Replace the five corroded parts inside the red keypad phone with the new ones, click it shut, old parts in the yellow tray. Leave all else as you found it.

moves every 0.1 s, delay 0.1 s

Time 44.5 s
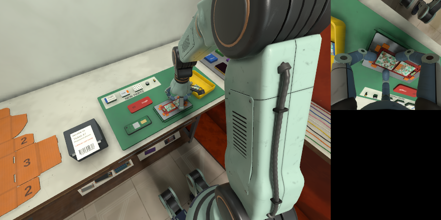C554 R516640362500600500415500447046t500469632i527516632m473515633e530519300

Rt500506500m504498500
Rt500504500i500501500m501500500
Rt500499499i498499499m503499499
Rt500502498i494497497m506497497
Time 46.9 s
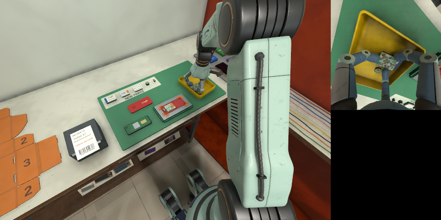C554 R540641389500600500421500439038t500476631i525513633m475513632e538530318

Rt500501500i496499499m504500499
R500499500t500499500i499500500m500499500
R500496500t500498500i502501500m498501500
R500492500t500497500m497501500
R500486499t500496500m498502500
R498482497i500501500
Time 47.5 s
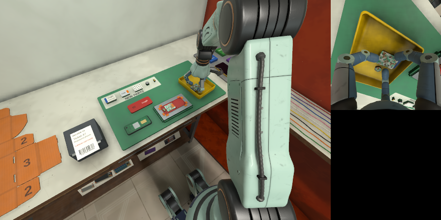C554 R540640389500600500421500439041t500474632i526514633m474513632e538529317

R488482489500501500500t500497501m500501500
R477484479500502500500
R469491470500503500500
R465497466499503500500t500499500
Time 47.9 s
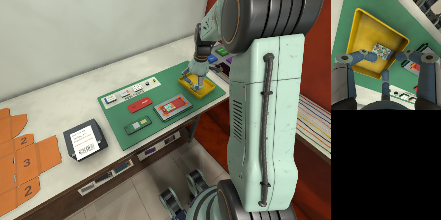C554 R535632384500600501420500440045t500471632i527515633m473515633e536524310

R464500465499502500500
R464500465500502500500
R466500467500502500500
R468500468499502500500
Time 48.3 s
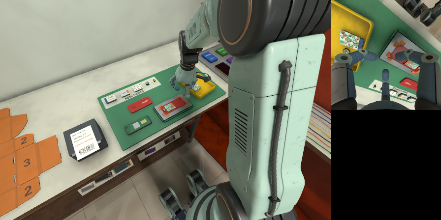C554 R520631369500600501418500443045t500470632i527515633m473515633e532518299

R471501473499502501500
R478502480500502501500
R487505487500502500500
R493506493
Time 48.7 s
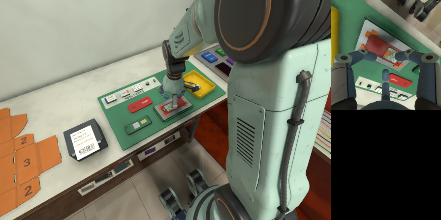C554 R507632357500600501416500446045t500470632i527515633m473515633e529515293

R497504498
hold
hold
hold
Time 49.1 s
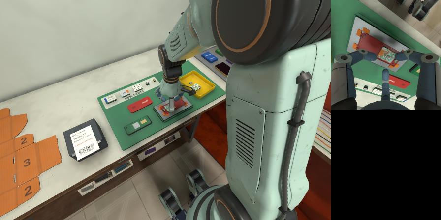C554 R505634355500600500416500446045t500470632i527515633m473515633e529515293

hold
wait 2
R500505500
R500511500
R500513500
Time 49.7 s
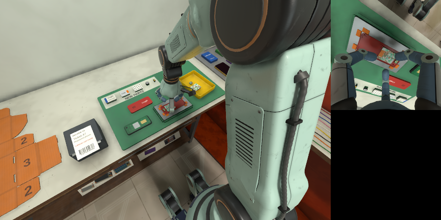C554 R506635355500600500416500446045t500470632i527515633m473515633e528516293

R500512499
R501510499
R501506500
hold
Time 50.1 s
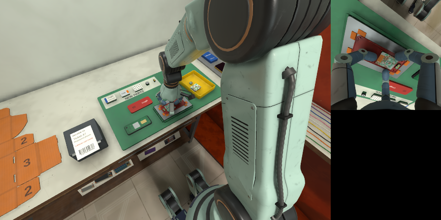C554 R506640355500600500416500446045t500470632i527515633m473515632e527517296

R500501500
Ri500501500m501500500
hold
Rt500504500i496498500m505498500
Rt500509500i494497500m509496500
Rt500501500i497499500m503499500
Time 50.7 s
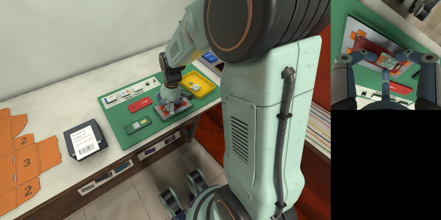C554 R506640355500600500416500446041t500472632i525514632m475514632e527517296

Rt500501499i495498498m504498498
Rt500500498i494497497m505497497
Rm506497497
hold
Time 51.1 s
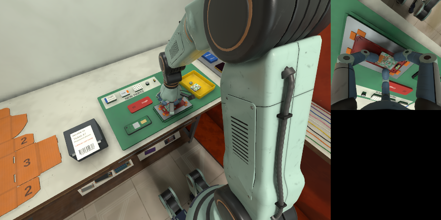C554 R506640355500600500416500446038t500475631i524513632m476513632e527517296

hold
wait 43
R500498501
R500494501
R501488501
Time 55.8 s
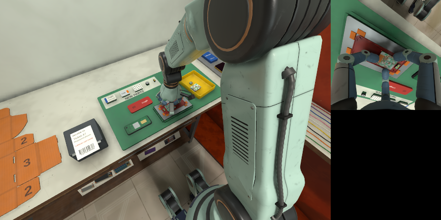C554 R506640355500600500416500446037t500475631i524512632m476512632e527517296

R503483503
R512483511499499500500
R521486520499498500500
R529493529500497500500
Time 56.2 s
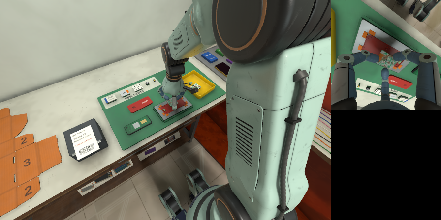C554 R509633359500600500416500446036t500475631i525511632m476512632e529516294

R534498534
R535500534500498500500
R535500534500498500500
R536500535501498500500
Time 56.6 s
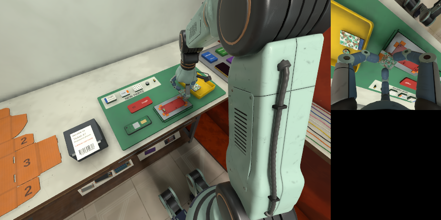C554 R524631373499600499418499442036t500475631i525511632m476512632e532519301

R535502534501498499500
R531508530500498499500
R524515523500498500500
R514518514501498500500
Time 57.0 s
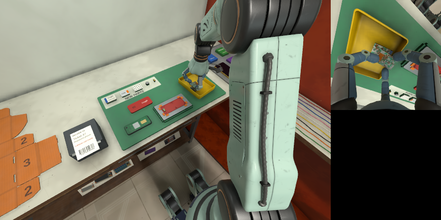C554 R538634387500600499420499440036t500475631i525511632m476512632e537526312

R505517505
R500511501
R500507500
hold
